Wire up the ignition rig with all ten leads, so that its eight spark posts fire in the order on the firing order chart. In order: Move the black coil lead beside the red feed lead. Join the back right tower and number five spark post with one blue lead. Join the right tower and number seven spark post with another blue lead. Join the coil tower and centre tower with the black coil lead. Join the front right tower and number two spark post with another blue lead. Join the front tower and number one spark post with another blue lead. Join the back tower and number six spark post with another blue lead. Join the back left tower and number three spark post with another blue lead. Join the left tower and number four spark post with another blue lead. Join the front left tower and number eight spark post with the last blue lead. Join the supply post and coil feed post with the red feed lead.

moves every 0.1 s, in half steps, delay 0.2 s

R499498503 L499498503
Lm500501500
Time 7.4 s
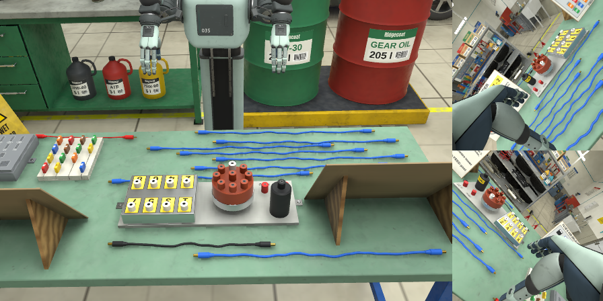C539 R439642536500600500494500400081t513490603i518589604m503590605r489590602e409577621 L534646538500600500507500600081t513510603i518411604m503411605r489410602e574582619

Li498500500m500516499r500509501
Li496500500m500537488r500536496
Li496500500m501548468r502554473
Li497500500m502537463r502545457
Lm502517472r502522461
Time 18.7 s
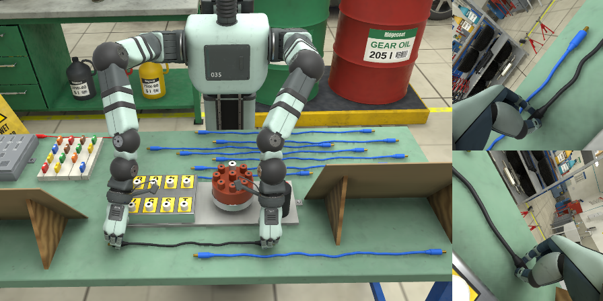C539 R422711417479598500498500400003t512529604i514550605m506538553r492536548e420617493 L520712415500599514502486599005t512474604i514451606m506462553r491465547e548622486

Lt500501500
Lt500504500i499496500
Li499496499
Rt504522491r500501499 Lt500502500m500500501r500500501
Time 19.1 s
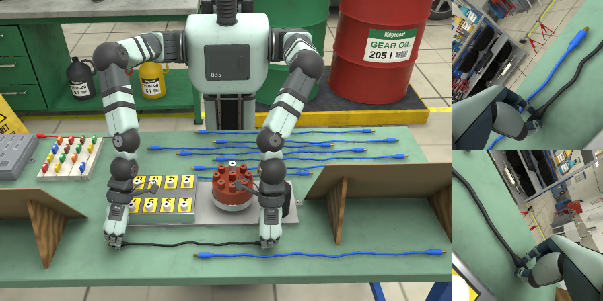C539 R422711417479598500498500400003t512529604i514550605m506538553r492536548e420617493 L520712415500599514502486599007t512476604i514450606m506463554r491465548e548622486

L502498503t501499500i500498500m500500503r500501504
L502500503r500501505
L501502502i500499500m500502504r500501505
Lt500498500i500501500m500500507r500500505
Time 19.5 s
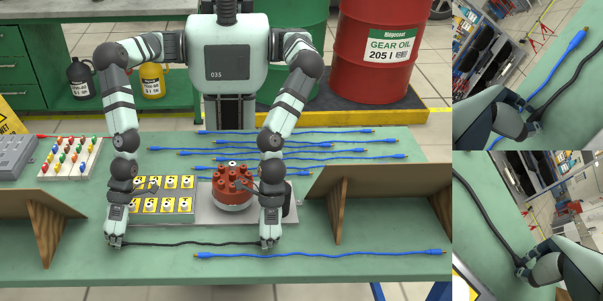C539 R422711417479598500498500400003t513529604i514550605m506538553r492536547e420617493 L520712415500599514502486599011t512478604i513445605m506463555r491466550e548622486

Lt500495500i500504500r500500503
hold
L502502503t500496500i500504500
Lt500501500i500505500
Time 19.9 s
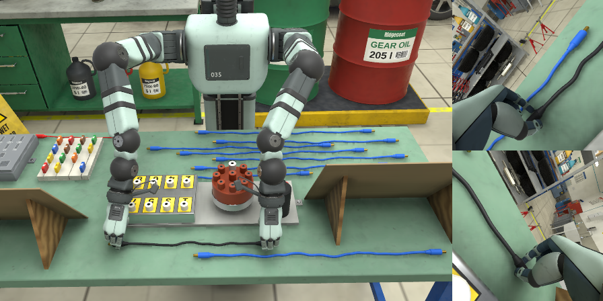C539 R422711417479598500498500400003t513529605i514550605m506538553r492536547e420617493 L519712415500599514502486599006t513474604i513448605m506463562r491466555e547622486

Lt500495499i500505499m500500499
Lt501486495i502512495m500500497r500500498
Lt502477491i503519491
Lt503477491i504520491m500500497r500500497
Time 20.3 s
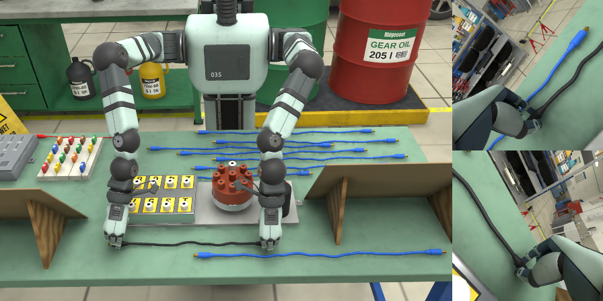C539 R422711417479598500498500400003t513529605i514550605m506538553r492536547e420617493 L520712415500599514502486599005t513474605i513450606m506463562r491466555e548622486

Lt502478491m500500497
Li496520490r500500498
Lt506480492m500500497r500500498
Lr500500498
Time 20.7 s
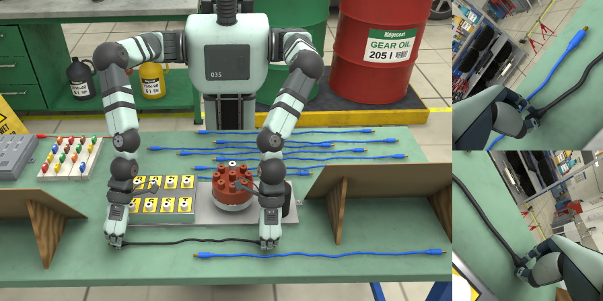C539 R422711417479598500498500400003t513529605i514550605m506538553r492536547e420617493 L519712415500599514502486599002t511471604i514451605m506463558r491466552e547622486

R501498502t504519493i503481492
R501492502t504521491i503479490 L501492502m500500498r500499498
R501480502499500498500t503519493i503480492 L501482502498500501500
R499464503t502513496i502487496 L501466504496498501500e512486504
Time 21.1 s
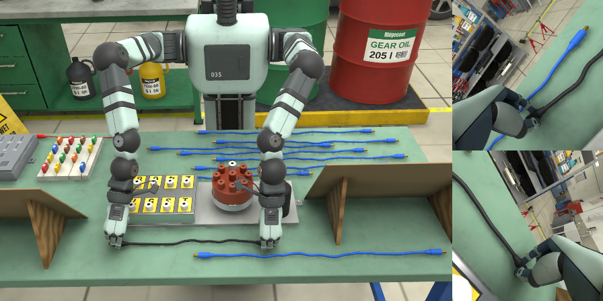C539 R422711417479598500498500400003t514529605i513550605m506538553r492536547e420616493 L520712415500599515502485599002t512471604i516451605m506463556r491466550e548622486

R502450503496500498500t501511497i501489496 L502450506494498502500m500500498r500499498e513476506
R502438503 L501436504492500503500
R502430503496500498500 L501430504491500504500
R501426502496500498500t502512496 L501426504491500504500
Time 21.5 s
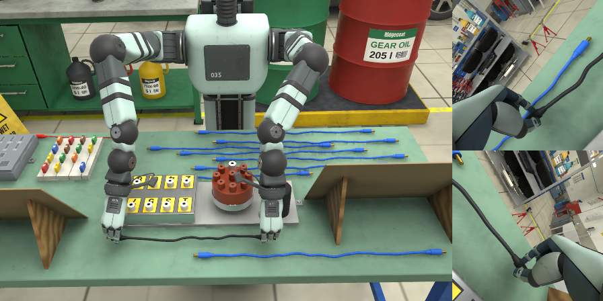C539 R423701417480598498499498400004t514528605i514550605m506538553r492536547e418610496 L520702415499599511501490599002t513471604i516451605m506463553r491465548e551615488

R501422502496500498500 L502422503491500504500t506479491m500499500r500499499
R501416502495500496500 L502418503488500503500
R501414502495500496500 L502414506486498504500
R501420502495500496500 L500420507486498504500
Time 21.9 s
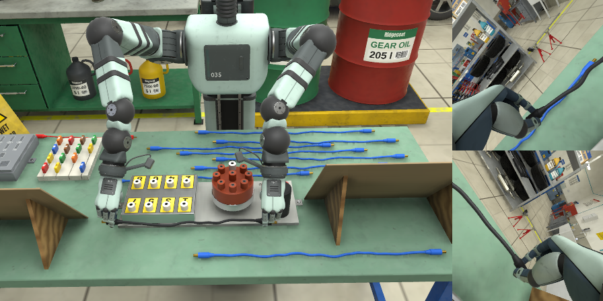C539 R423685417482598495499495400004t514528605i514550605m506538553r492536547e417600502 L519686415496600502501498600002t514471604i516450605m506462553r491464547e555605493

R502430503495500496500 L501430504488500503500
R502450503 L501450502491500504500
R501466502499500498500 L499466503
R501484502 L499484503498500501500
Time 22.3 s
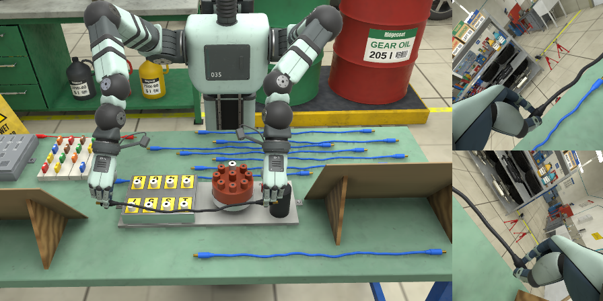C539 R423671417485599492498491400004t514528605i514550605m506538553r492536547e416595507 L519672415494600494500506600002t516471604i515450605m506462553r491464547e558598497

R500494500 Lt502480492
hold
hold
hold
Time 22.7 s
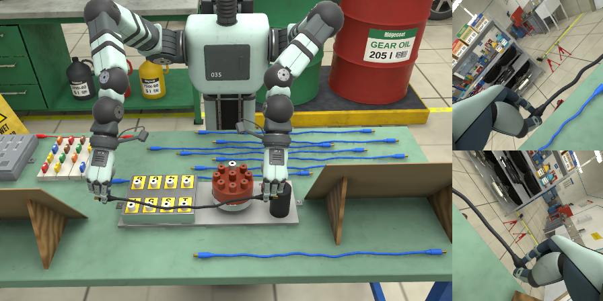C539 R423668416485599492498491400004t514528605i514550605m506538553r492536547e416593508 L519669415493599493500507600003t516471604i515451605m506462553r491464547e559596499

hold
R503498505
R502496506
hold
Rt500512496
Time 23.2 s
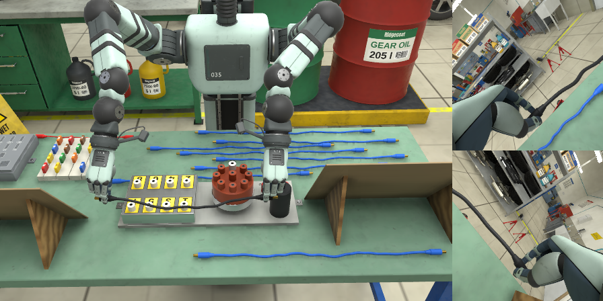C539 R423668417485599492498491400004t514528605i514550605m506538553r492536547e416593508 L519669415493599493500507600003t515471604i515451605m506462553r491464547e559596499

hold
hold
B497501500
B489502500
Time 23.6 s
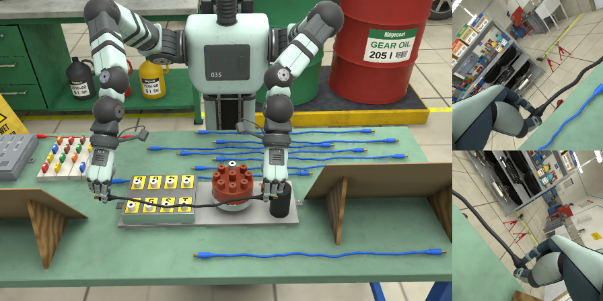C539 R423668417485599492498492400004t513528605i514550605m506538553r492536547e415593508 L519669415493599493500507600003t515471604i515451605m506462553r491464547e559596499

B477504500
B466506501
B455509501
B447510501
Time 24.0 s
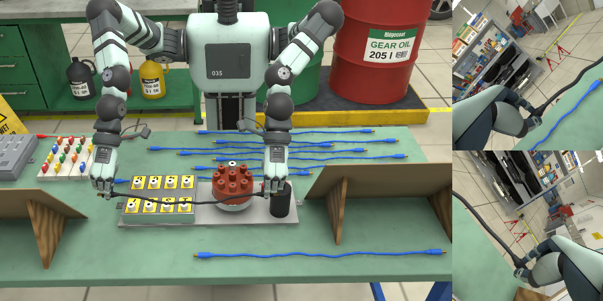C539 R425668425486599492499492400004t513528605i514550605m506538553r492536547e417592518 L521670423493600493500507600003t515471604i515451605m506462553r491464547e561595508

R505498504 B440511501
B438512501
B437512501
B437512501
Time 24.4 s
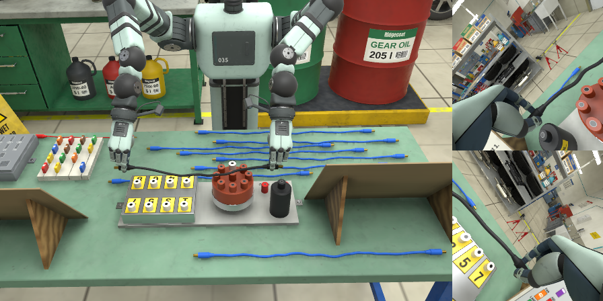C539 R430668451485599492499491400004t513528605i514550605m506538553r492536547e422592542 L527669449493599492500508600003t515471604i515451605m506462553r491464547e566595533

B440511501
B446510501
L501500502 B455509501
L501504497500500500500 B464507501
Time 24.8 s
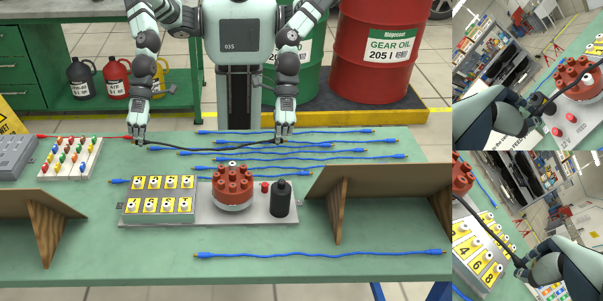C539 R436667477485599491499491400004t513528605i514550605m506538553r492536547e428593567 L532669476493599492500508600003t515471604i515451605m506462553r491464547e571596559

B476504500
B488502500
hold
hold
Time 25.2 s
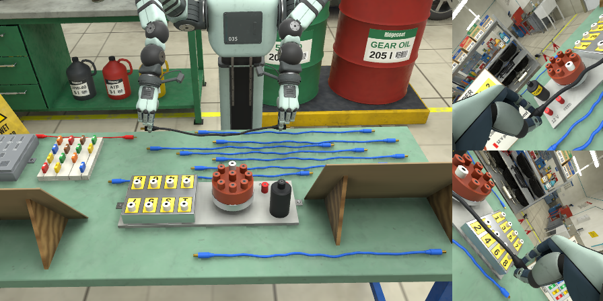C539 R439667487485599491499491400004t513528605i514550605m506538553r492536547e430593577 L535669487493599492499508600003t515471604i515451605m506462553r491464547e573596569

hold
hold
hold
hold
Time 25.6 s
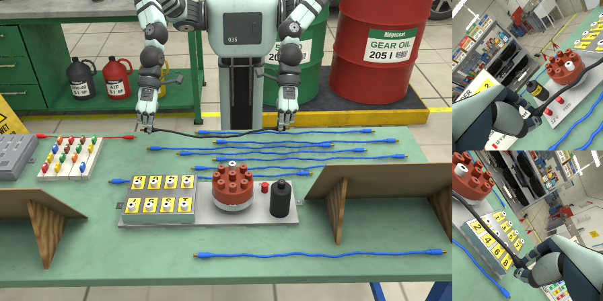C539 R438668486486599492499492400004t513528605i514550605m506538553r492536547e430593578 L535670486493599493499507600003t515471604i515451605m506462553r491464547e573596570

hold
hold
hold
hold
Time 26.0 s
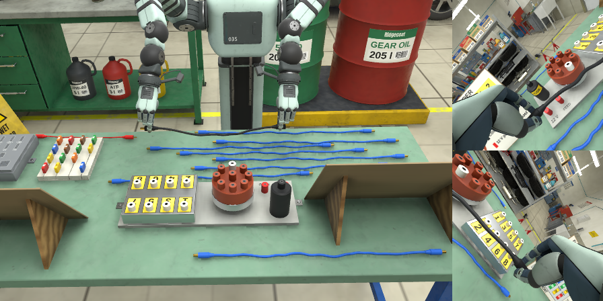C539 R438668487486599492499492400004t513528605i514550605m506538553r492536547e430593578 L535669486493599492499508600003t515471604i515451605m506462553r491464547e573596570

hold
hold
hold
hold
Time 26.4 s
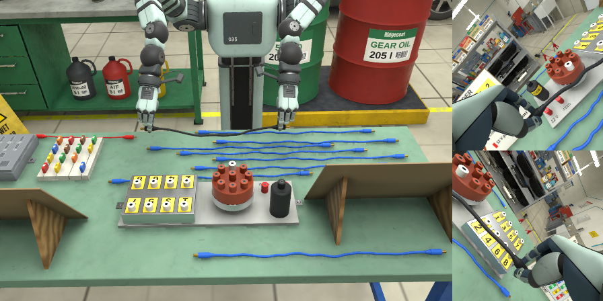C539 R438668487485599492499492400004t513528605i514550605m506538553r492536547e430593578 L535669486493599492499508600003t515471604i515451605m506462553r491464547e573596570

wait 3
R498504511 L499504513
R494512523 L494512523
R488524539501500502500 L488524539502500499500
R483536554504500502500 L483536554503500498500
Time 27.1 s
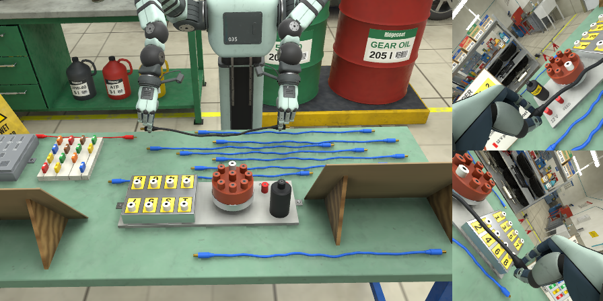C539 R438668488485599492499492400004t513528605i514550605m506538553r492536547e430593579 L535670487493599492499508600003t515471604i515451605m506462553r491464547e574595570

R479546567504500502500 L479546567502500496500
R475552574504500502500 L478552575504500495500
R475556579505500504500 L474556580505500497500
R475556579505500504500t502512496 L474556580505500497500
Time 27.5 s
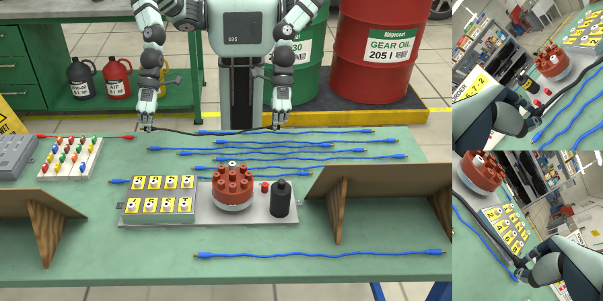C539 R434678500484598494500494400004t513528605i514550605m506538553r492536547e422592584 L530679500495600494500506600003t515471604i515451605m506462553r491464547e573594571

R475556579505500504500 L477558580505500497500
R477556578504500502500 L477556578505500497500
R478556575504498502500e459524515 L476556576505500497500
R477554570504500502500e460528512 L477556573503500498500e459528482
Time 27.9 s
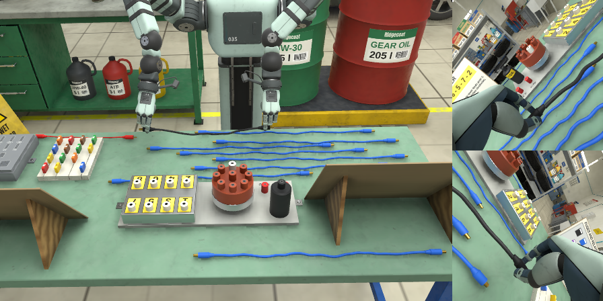C539 R429690517481598497500497400004t513528605i514550605m506538553r492536547e415594588 L525691517497600498500502600003t515471604i515451605m506462553r491464547e567596569

R481554558504500502500 L482554560502500496500
R488552544504500502500 L488552544
R494544528 L495546525t501480492
R500536514 L499538513
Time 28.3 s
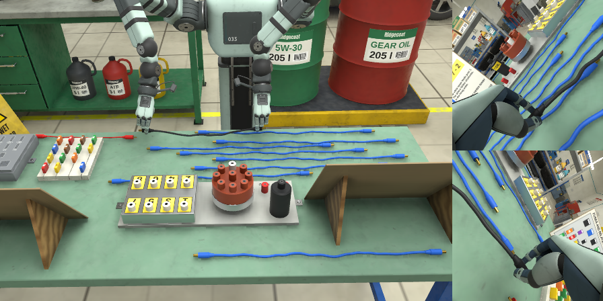C539 R424703530480598500500500400004t513528605i514550605m506538553r492536547e408600590 L520704531500600500500500600003t515471604i515451605m506462553r491464547e558601566

R502526506 L502526506
R501516502 L501516504
L499508503
L501502502
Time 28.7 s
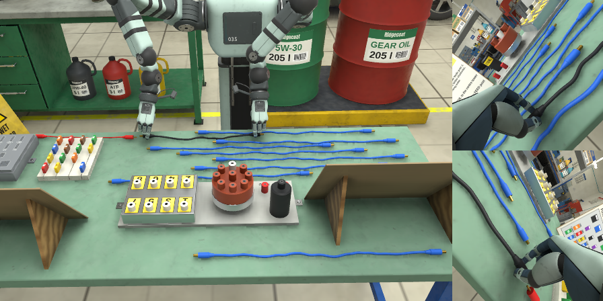C539 R423710533479598501500501400004t513528605i514550605m506538553r492536547e407604587 L520711533500600500500500600002t514471604i515451605m506462553r491464547e555606564

hold
hold
hold
hold
R503498501
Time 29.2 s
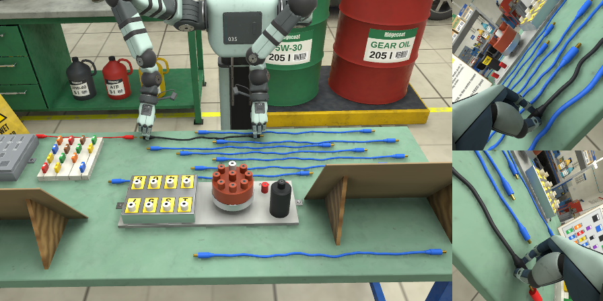C539 R423711533479598500500500400004t513528605i514550605m506538553r492536547e407604587 L520712533500600500500500600002t514471604i515451605m506462553r491464547e555606564

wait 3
Rt501506498i501494498 Lt502490497i501511496
Rt500499500i500499500 Lt501500500i500501500
Ri500501500 Lt500501500i500499500
hold
Rt501500500i500501500 Lt500500499i500499500
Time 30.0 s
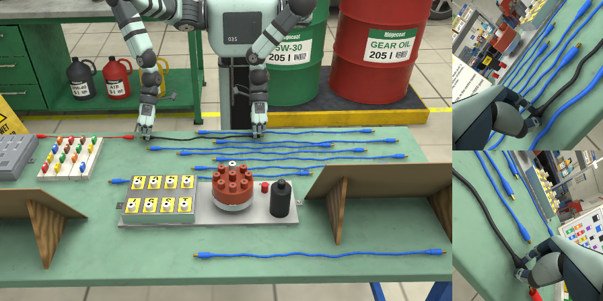C539 R423711533479598500500500400006t513526605i514551606m506538553r492536547e407604587 L520712533500600500500500600005t514473604i516449606m506462553r491464547e555606564

Rt500499500i500501500 Lt500501500
Rt500495500i500505500 Lt500505500i500495500
Rt500494500i500506500m500501503r500499504 Lt500506500i499494499m500501504r500501504
Ri499505500m500499506 Lt499505500i498495499m500502506
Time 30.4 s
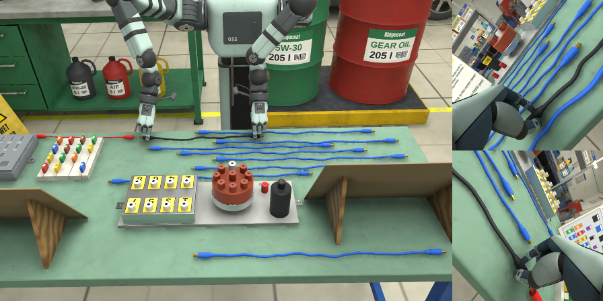C539 R423711533479598500500500400007t513526605i514553606m506538553r492536547e407604587 L520712533500600500500500600007t514474604i516448606m506462553r491464547e555606564

Rt500498500m500500505r500499504 Li498497500m500502506r500501504
Rm500500505r500499504 Li498499500m500500505r500501504
Rm500500502r500499504 Lm500500504r500501504
Rm500500502r500499504 Lr500501504
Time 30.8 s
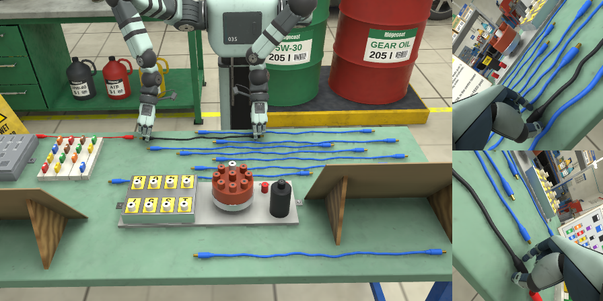C539 R423711533479598500500500400015t513520605i513558606m506538558r492535551e407604587 L520712533500600500500500600014t513479604i514442605m506464559r491465551e555606564

hold
Rm500500501
Rm500500501
L501496502
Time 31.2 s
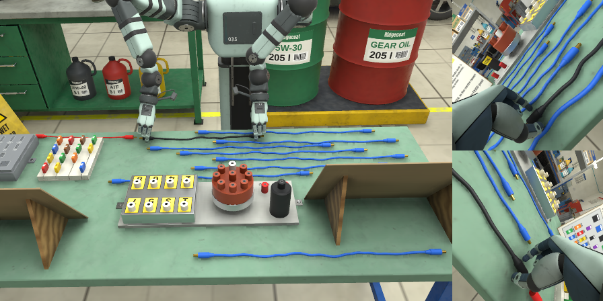C539 R423711533479598500500500400015t513520605i513558606m506538560r492534555e407604587 L520712533500600500500500600014t513480604i513442605m506464562r491466555e555606564

L501490502
Rm500499501 L504476499
R501496502 L511458495501500497500
R501490502 L521442484500500493500
R502480503m500500501 L533434471498498489500
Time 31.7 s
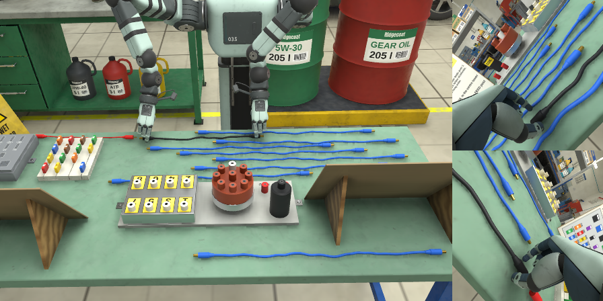C539 R423711533479598500500500400015t513520605i513558606m506537561r492534555e407604587 L520708533500600500500500600014t513480604i513442605m506464562r491466555e556604564

R507474500499500503500 L543430460498498487500
R513470491498500504500 L550426452499500484500
R524470479499500506500 L552426451499500484500
R536474467499500510500 L551424450498498482500e523474523
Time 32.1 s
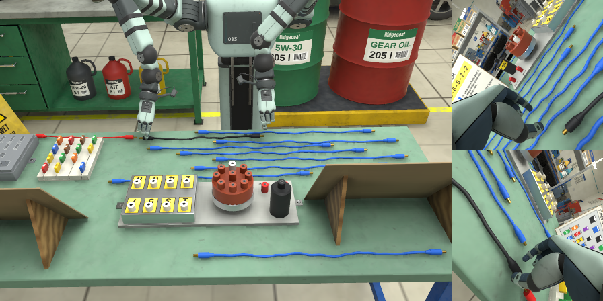C539 R425706532478598500500500400015t513520605i513558606m506537562r492534555e409601588 L529692524511599499499501600014t513480604i513442605m506464562r491466555e563593572

R546480460498500511500 L552426451498498482500e518478519
R551484454496500512500 L552426451497500485500
R553484453496498512500 L550426452497500485500
R554482455497498514500 L550426452498500482500
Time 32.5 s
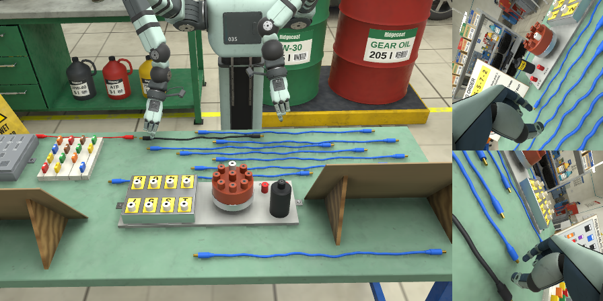C539 R432702524472596499500499400015t513520605i513558606m506537562r492534555e419598582 L539678514522598498499502600014t513480604i513442605m506464562r491466555e566588576

R551482454497500514500 L550426452498498482500
R551484454496500512500 L550426452498498482500
R554484452496500512500 L551424450498500482500
R553482453494500513500 L549426451497500485500
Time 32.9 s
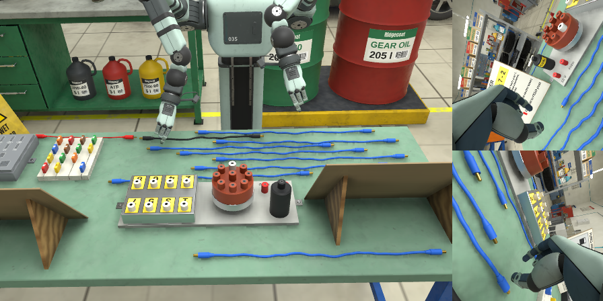C539 R444698512462592497501497400015t513520605i513558606m506537562r492534555e439597571 L551660501535594497498504600014t513480604i513442605m506464562r491466555e566584580

R551484454496500512500 L548430453497498485500
R549484455496500512500 L548430456496498483500
R541486463498500511500 L538442463497500485500
R528490477498500508500 L528458474499500491500
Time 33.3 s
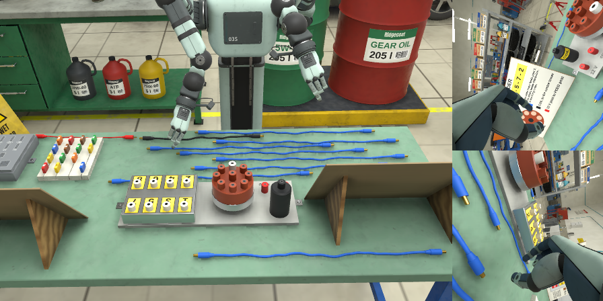C539 R454694501453588495501494400015t513520605i513558606m506537562r492534555e454600567 L562644490546589496498506600014t513480604i513442605m506464562r491466555e562583580

R516494487 L516476487498500494500
R505496497 L505490497
hold
L499498503500500500500
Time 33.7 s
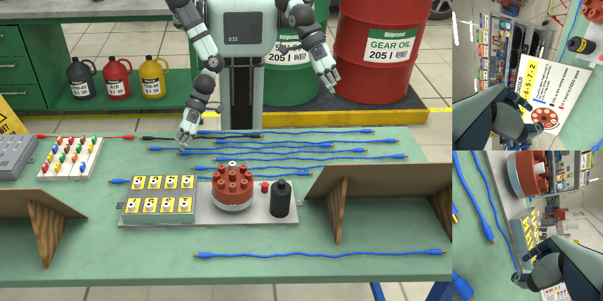C539 R459693498450586494501494400015t513520605i513558606m506537562r492534555e460602566 L566638486550586495499506600014t513480604i513442605m506464562r491466555e560584579

hold
hold
hold
hold
R498500504
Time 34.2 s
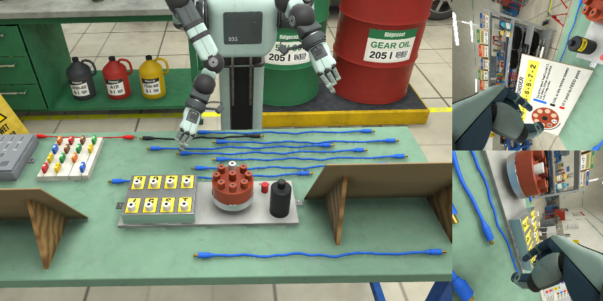C539 R458693498450586494501494400015t513520605i513558606m506537562r492534555e460602566 L566638486550586495499506600014t513480604i513442605m506464562r491466555e560585579

hold
hold
R498498501
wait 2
B504500500
B510500500
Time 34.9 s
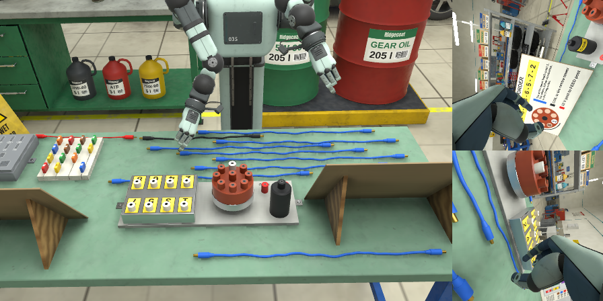C539 R458693498450587494501494400015t513520605i513558606m506537562r492534555e459602566 L566638486550586495499506600014t513480604i513442605m506464562r491466555e560585579

B518500500
B525500500
B532500500
B537500500
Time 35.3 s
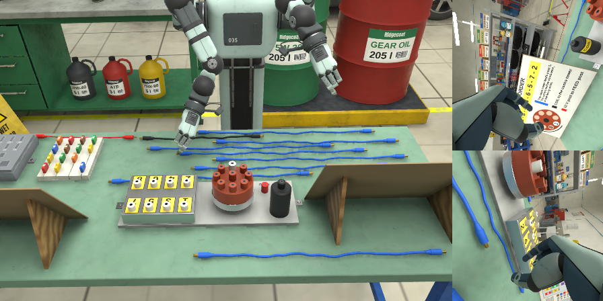C539 R458693493450586494501493400015t513520605i513558606m506537562r492534555e459602561 L566638481550586495499507600014t513480604i513442605m506464562r491466555e560585575

B542500500
B546500500
B549501501
B551501501
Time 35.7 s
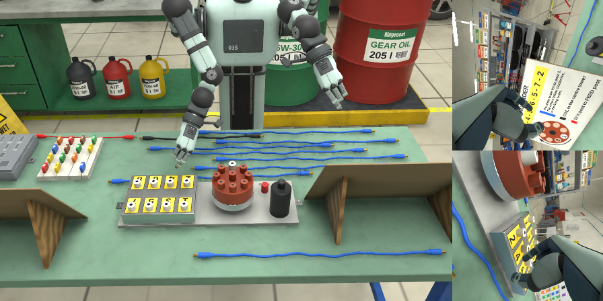C539 R458693473450586494501494400015t513520605i513558606m506537562r492534555e459602541 L566638461550586495499507600014t513480604i513442605m506464562r491466555e560585554

B553500500
B552500500
B551500500
B549500500
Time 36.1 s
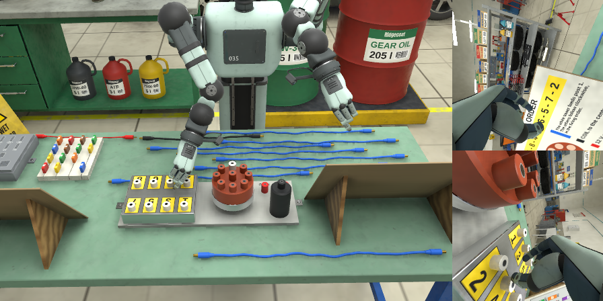C539 R458693450450586494501494400015t513520605i513558606m506537562r492534555e460602518 L567638439550586495498506600014t513480604i513442605m506464562r491466555e560585532

B545500500
B541500500
R501498504 B535500500
B530500500
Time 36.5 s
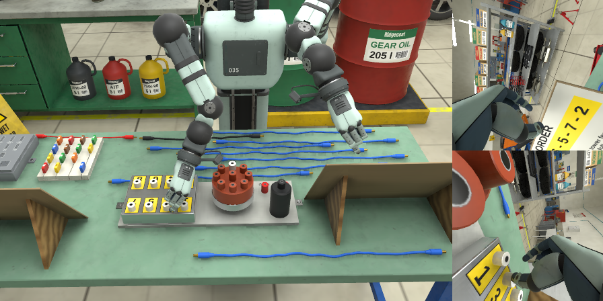C539 R458693430450586494501494400015t513520605i513558606m506537562r492534555e460602498 L567639419550586495498506600014t513480604i513442605m506464562r491466555e560584512

B523500500
B516500500
B508500500
hold
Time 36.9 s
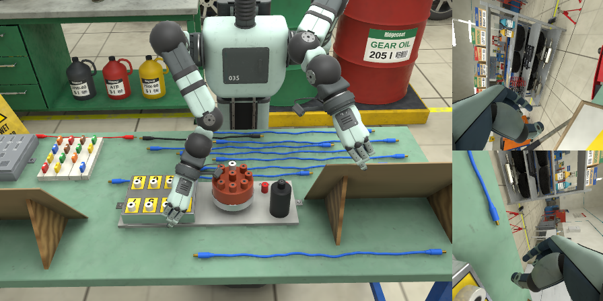C539 R458693420450586494501494400015t513520605i513558606m506537562r492534555e460602489 L567638409550586495498506600014t513480604i513442605m506464562r491466555e560584503

hold
hold
hold
hold
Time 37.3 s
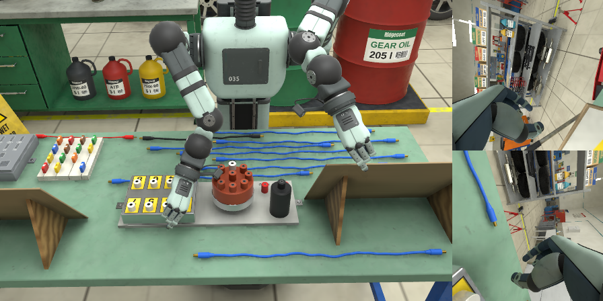C539 R458693420450586494501493400015t513520605i513558606m506537562r492534555e460602487 L567638409550586495498507600014t513480604i513442605m506464562r491466555e560584501

hold
hold
hold
hold
